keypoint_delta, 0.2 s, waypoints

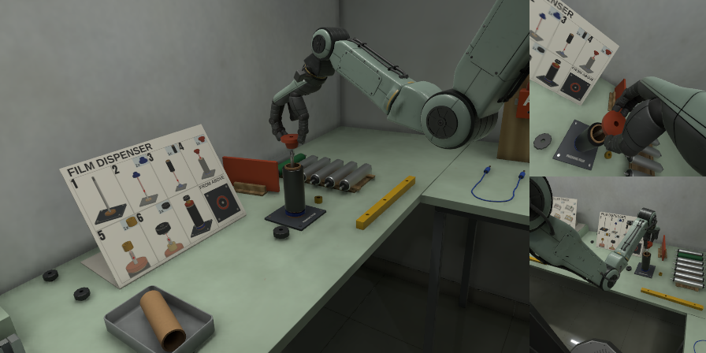R 47 294 1026, 0 100 0, -69 0 73, 48, tips 20 22 149, 31 89 150, 8 90 150, -13 52 67. Camera 538, -3 37 93, 100 8 0

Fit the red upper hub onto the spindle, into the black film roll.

R499501499491500512511500491t502532492i498484497m500483495r500500500
